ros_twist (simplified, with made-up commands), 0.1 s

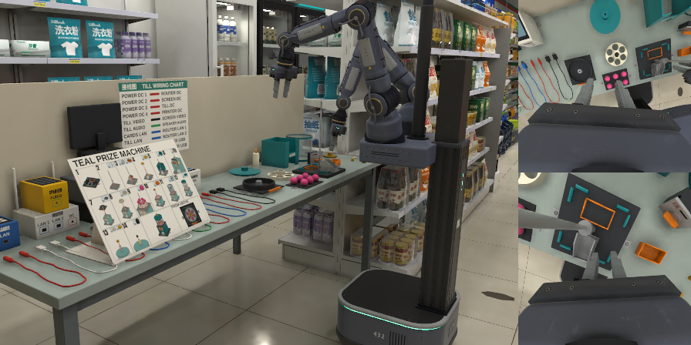R 391 -51 115, 19 10 -98, 47 -88 0, 22. L 467 299 382, 19 -8 -98, -34 -94 0, 41. Base. Camera -628 2068 518, 55 -81 -22, -83 -56 1

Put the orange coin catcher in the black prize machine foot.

right_twist: {linear: {x: 0.071, y: -0.148, z: 0.008}, angular: {x: 0.23, y: -0.25, z: 1.13}}
right_gripper: {position: 0.022}
left_twist: {linear: {x: 0.000, y: 0.000, z: 0.000}, angular: {x: 0.00, y: 0.00, z: 0.00}}
left_gripper: {position: 0.041}
cmd_vel: {linear: {x: 0.000, y: 0.000}, angular: {z: 0.00}}
